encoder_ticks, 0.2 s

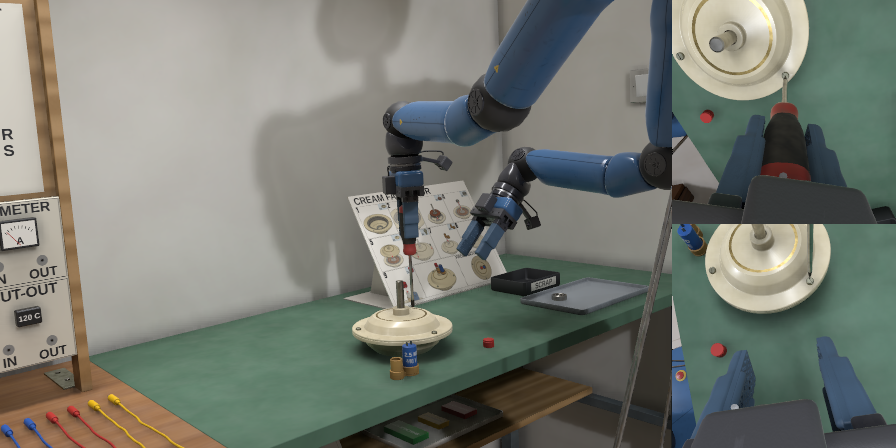R joints 22 -3 98 42 -89 -81, 468 -214 166, 33 58 -74, 87 -50 0, 50. L joints -34 43 50 0 -93 75, 569 -121 219, 0 0 -100, 65 -76 0, 30. Torso joints 838. Base. Camera -78 1168 438, 53 -84 -14, -85 -53 -6
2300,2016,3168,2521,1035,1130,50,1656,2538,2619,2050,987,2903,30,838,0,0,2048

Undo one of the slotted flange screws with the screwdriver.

2300,2016,3168,2521,1035,1130,50,1656,2541,2613,2049,989,2573,0,838,0,0,2048
